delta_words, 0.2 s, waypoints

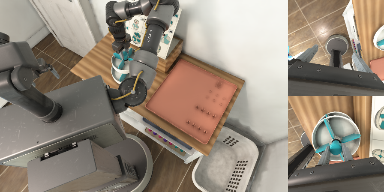R -164 793 686, 0 100 0, 58 0 81, 36. L -531 691 455, 0 100 0, 94 0 35, 110. Base. Camera 1003, -5 89 45, 100 6 0

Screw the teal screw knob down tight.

R right 0 cw 27 close 36 L right 0 B500500500
